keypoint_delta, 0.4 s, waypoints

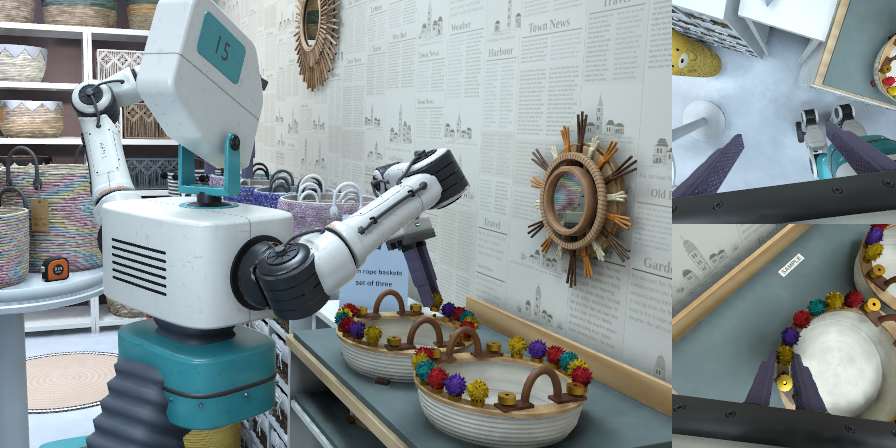R 201 357 1450, 33 92 -22, -55 0 -83, 23. L -238 118 1625, 0 100 0, 70 0 -71, 128. Base. Camera 1274, 0 14 99, 100 -2 0

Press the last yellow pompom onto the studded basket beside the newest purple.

R500518500487501481513501520 L500500500 B500500500
